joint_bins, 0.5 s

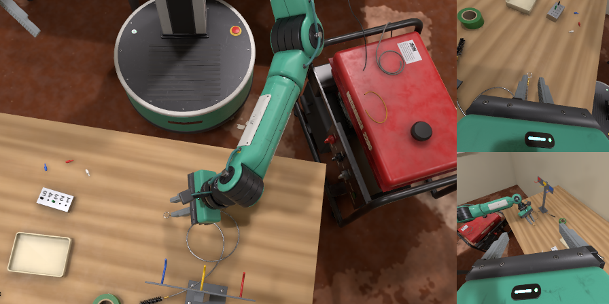R joints 57 40 -17 119 -101 88 -2, 579 -190 432, 53 64 -55, 81 -57 12, 110. L joints 54 13 -41 55 -102 74 -65, 757 49 49, 6 -69 -72, -100 -9 0, 23. Torso joints 644. Camera 954 163 1066, -31 1 -95, 1 100 0

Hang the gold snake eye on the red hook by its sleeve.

128 128 128 128 128 128 128 255 129 121 126 108 129 121 115 34 128
